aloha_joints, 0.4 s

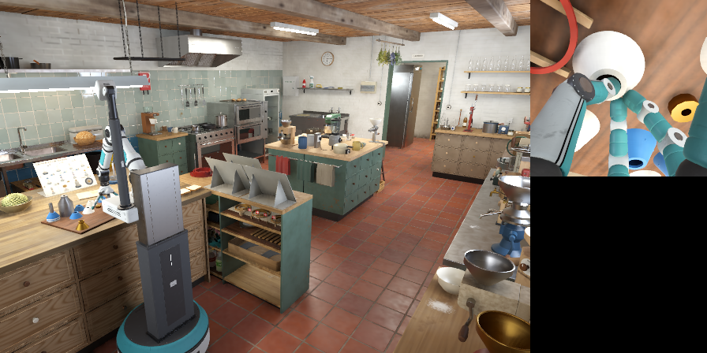R joints 2 39 106 0 35 8, 580 -17 50, 0 0 -100, 98 -18 0, 8, tips 0 -11 146, 112 -36 130, 7 10 146, -7 10 147, -111 -36 131. Torso joints 795. Base. Camera -1758 1084 975, 59 -75 -30, -78 -62 0
[0.035, 0.685, 1.842, 0.003, 0.613, 0.142, 0.05, 0.000, -0.011, 0.146, 0.112, -0.036, 0.130, 0.007, 0.010, 0.146, -0.007, 0.010, 0.147, -0.111, -0.036, 0.131, 0.795, 0.000, 0.000, 0.000]

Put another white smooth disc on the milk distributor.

[0.036, 0.638, 1.851, 0.004, 0.651, 0.141, 0.00, 0.000, -0.005, 0.143, 0.102, -0.033, 0.138, 0.003, 0.006, 0.144, -0.004, 0.005, 0.143, -0.101, -0.033, 0.139, 0.795, 0.000, 0.000, 0.000]
